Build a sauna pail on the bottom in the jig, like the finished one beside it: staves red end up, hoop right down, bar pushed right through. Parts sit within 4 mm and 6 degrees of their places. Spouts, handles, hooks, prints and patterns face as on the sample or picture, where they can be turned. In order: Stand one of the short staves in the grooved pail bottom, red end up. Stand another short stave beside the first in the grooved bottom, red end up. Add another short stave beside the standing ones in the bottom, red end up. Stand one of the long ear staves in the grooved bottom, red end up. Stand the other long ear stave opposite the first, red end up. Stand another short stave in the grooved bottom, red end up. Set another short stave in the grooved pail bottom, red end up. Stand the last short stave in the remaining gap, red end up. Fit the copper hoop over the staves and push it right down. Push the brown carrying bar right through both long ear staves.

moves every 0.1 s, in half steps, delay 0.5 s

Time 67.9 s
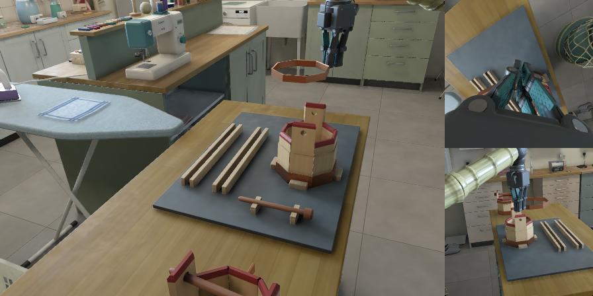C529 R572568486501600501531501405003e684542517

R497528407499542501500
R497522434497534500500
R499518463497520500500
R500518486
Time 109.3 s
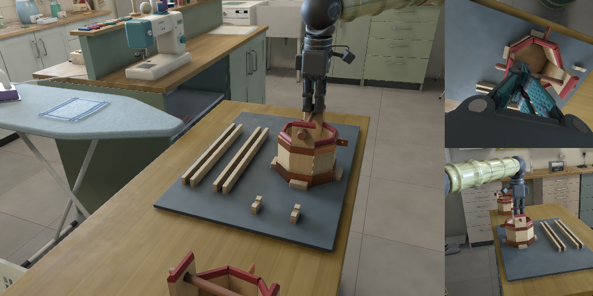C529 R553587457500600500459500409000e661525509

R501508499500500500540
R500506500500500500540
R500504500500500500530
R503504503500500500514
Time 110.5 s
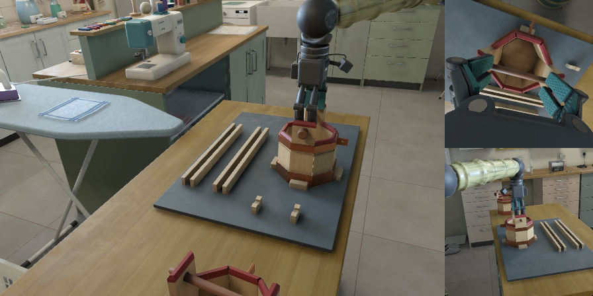C529 R550591450500600499459500409104e656525508

R498494496
R497492494500500500482
R496486493
R497476492
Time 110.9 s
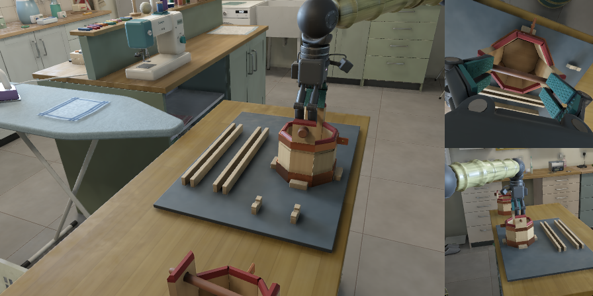C529 R550591451500600500459500409104e656525508

R500460492
R500448494e501486496
R498432496e500484494
R497424494
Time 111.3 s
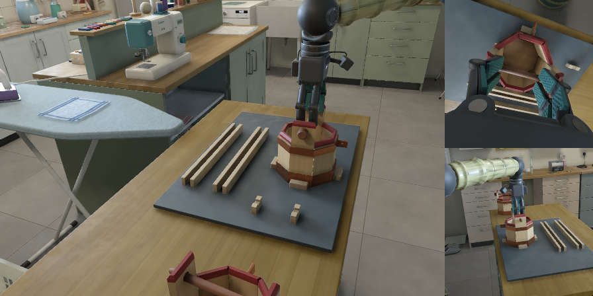C529 R550589451500600500459500409071e656524507

R497432494
R500448494
R500474497
R500492500
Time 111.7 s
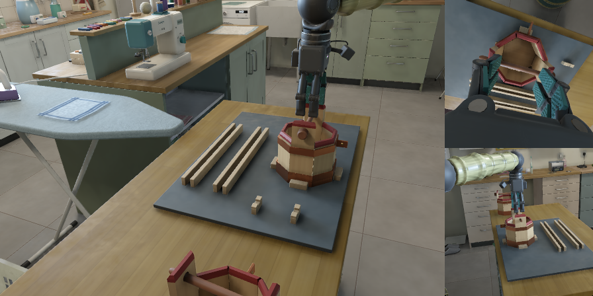C529 R549581450500600500459500409072e656521506

hold
hold
hold
hold
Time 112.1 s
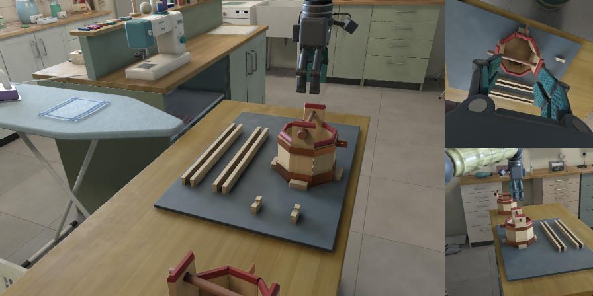C529 R549567449500600500459500409072e656516505

R478512509497500494460
R454526520494500486460e447512486
R429548529491500478460e419520475
R415566538489500473460e403526466
R416580539488500472466e397534460
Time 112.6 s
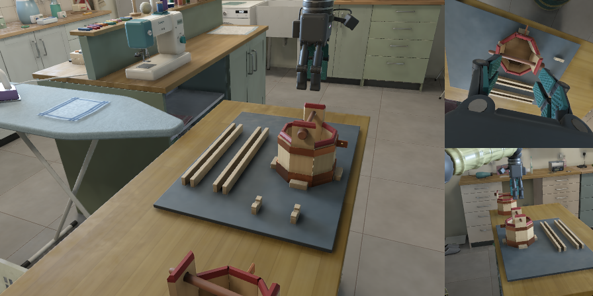C529 R549566449500600500459500409072e656515504

R426586535488500472500e398544459
R452588521489500476500e420546468
R480582509491500480500e449544482
R504560501495500487500
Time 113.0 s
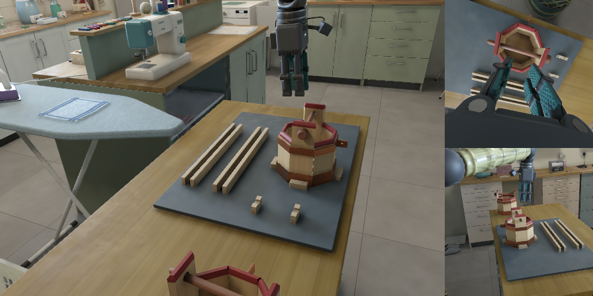C529 R538574454513599495459500409024e646517501

R514540494
R510518493500498500500
hold
R500500500500500500500
